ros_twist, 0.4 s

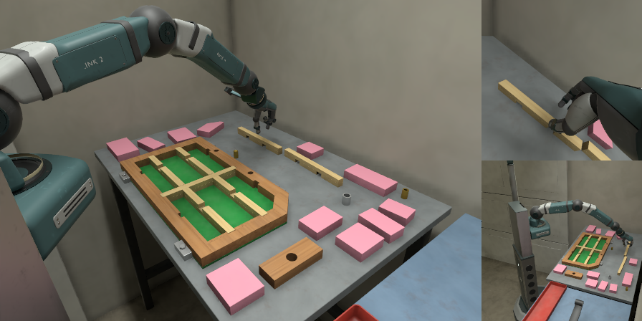R 728 -389 68, 15 11 -98, 71 -71 3, 18, tips 15 24 124, 15 70 125, 7 44 74. Base. Camera -344 -415 524, 87 9 -48, 8 -100 -5

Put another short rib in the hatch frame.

twist: {linear: {x: 0.041, y: 0.034, z: -0.030}, angular: {x: 0.18, y: -0.08, z: -0.17}}
gripper: {position: 0.018}
thumb: {thumb_x: 0.000, thumb_y: 0.000, thumb_z: 0.000}
index: {index_x: 0.000, index_y: 0.000, index_z: 0.000}
middle: {middle_x: 0.000, middle_y: 0.000, middle_z: 0.000}
cmd_vel: {linear: {x: 0.000, y: 0.000}, angular: {z: 0.000}}
